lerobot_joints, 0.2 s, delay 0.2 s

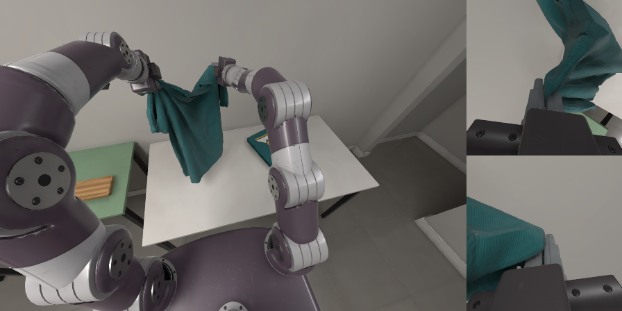R joints -1 37 -2 80 -48 -21 -31, 747 -113 1532, 94 29 -17, 24 -21 95, 6. L joints -9 11 -8 93 0 36 -82, 569 105 1580, 73 -12 -67, -68 -3 -73, 7. Torso joints 991. Base. Camera 17 -17 1860, 60 -14 -79, -23 -97 0
{"right_j1.pos": -1.5, "right_j2.pos": 36.5, "right_j3.pos": -1.8, "right_j4.pos": 79.8, "right_j5.pos": -47.8, "right_j6.pos": -20.9, "right_j7.pos": -31.2, "right_grip.pos": 7, "left_j1.pos": -9.3, "left_j2.pos": 11.4, "left_j3.pos": -8.3, "left_j4.pos": 93.2, "left_j5.pos": 0.2, "left_j6.pos": 35.9, "left_j7.pos": -81.9, "left_grip.pos": 7, "t1.pos": 991.1, "forward.pos": 0.0, "left.pos": 0.0, "turn_left.pos": 0.0}

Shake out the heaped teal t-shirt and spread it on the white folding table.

{"right_j1.pos": -1.8, "right_j2.pos": 30.9, "right_j3.pos": -0.3, "right_j4.pos": 81.2, "right_j5.pos": -37.6, "right_j6.pos": -11.9, "right_j7.pos": -42.3, "right_grip.pos": 5, "left_j1.pos": -8.1, "left_j2.pos": 11.3, "left_j3.pos": -8.1, "left_j4.pos": 93.4, "left_j5.pos": 1.1, "left_j6.pos": 35.6, "left_j7.pos": -83.8, "left_grip.pos": 5, "t1.pos": 991.1, "forward.pos": -0.1, "left.pos": -0.1, "turn_left.pos": 0.0}
